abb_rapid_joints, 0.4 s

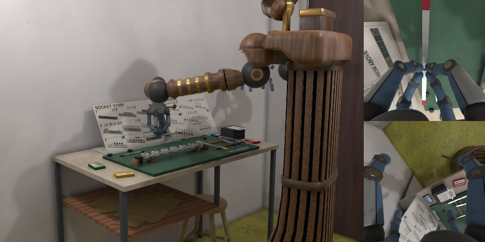R joints 102 116 -94 106 114 -79 -89, 450 -678 318, 0 0 -100, 0 100 0, 195, tips 0 -110 179, 109 0 179, 0 109 179, -109 0 179. L joints 28 79 -88 88 78 -91 79, 739 76 105, 1 0 -100, -94 -34 -1, 11, tips 0 16 177, 15 -2 177, 2 -15 177, -15 2 177. Torso joints 344. Base. Camera -611 1918 573, 53 -83 -17, -84 -54 0
T_ROB_R: MoveAbsJ [102.1,116.1,-94.4,106.3,114.3,-78.9,-89.1], vmax, fine, tool0;
T_ROB_R: g_MoveTo 195.4;
T_ROB_R: Set_thumb [0.0,-109.6,178.9];
T_ROB_R: Set_index [109.4,0.0,179.0];
T_ROB_R: Set_middle [0.0,109.4,179.0];
T_ROB_R: Set_ring [-109.4,0.0,179.0];
T_ROB_L: MoveAbsJ [28.3,78.8,-87.8,87.8,78.3,-91.3,79.2], vmax, fine, tool0;
T_ROB_L: g_MoveTo 11.4;
T_ROB_L: Set_thumb [0.0,15.5,176.8];
T_ROB_L: Set_index [14.9,-1.6,176.8];
T_ROB_L: Set_middle [1.7,-15.5,176.8];
T_ROB_L: Set_ring [-15.4,1.9,177.4];
Set_torso [343.6];
Set_base [0.0,0.0,0.0];

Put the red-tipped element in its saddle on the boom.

T_ROB_R: MoveAbsJ [102.1,116.2,-94.3,106.2,114.4,-79.1,-89.2], vmax, fine, tool0;
T_ROB_L: MoveAbsJ [36.7,81.0,-87.7,96.1,81.2,-93.3,61.8], vmax, fine, tool0;
T_ROB_L: g_MoveTo 0.0;
T_ROB_L: Set_thumb [0.0,12.7,175.3];
T_ROB_L: Set_index [9.8,0.5,174.3];
T_ROB_L: Set_middle [0.2,-10.6,174.0];
T_ROB_L: Set_ring [-10.4,0.1,175.1];
Set_torso [341.5];
Set_base [0.0,-0.1,0.0];
